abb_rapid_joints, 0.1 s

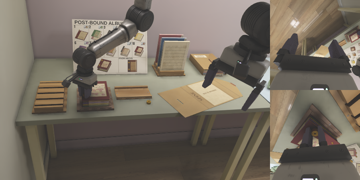R joints -10 5 17 82 8 -74 162, 292 -375 70, 0 0 -100, 0 -100 0, 19. L joints 39 39 -52 110 55 -92 -139, 473 183 389, 9 -14 -99, -24 -96 12, 94. Torso joints 758. Base. Camera 1021 177 693, -77 -33 -54, -45 89 9
T_ROB_R: MoveAbsJ [-9.8,4.8,17.3,81.6,7.7,-73.8,161.5], vmax, fine, tool0;
T_ROB_R: g_MoveTo 19.4;
T_ROB_L: MoveAbsJ [39.1,39.4,-52.3,110.1,55.4,-92.0,-139.2], vmax, fine, tool0;
T_ROB_L: g_MoveTo 94.0;
Set_torso [758.4];
Set_base [0.0,0.0,0.0];

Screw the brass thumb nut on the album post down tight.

T_ROB_R: MoveAbsJ [-9.3,3.0,19.4,81.7,6.0,-74.0,162.3], vmax, fine, tool0;
T_ROB_R: g_MoveTo 34.4;
T_ROB_L: MoveAbsJ [39.1,39.5,-52.3,110.1,55.4,-92.0,-139.2], vmax, fine, tool0;
Set_base [0.1,0.0,0.0];
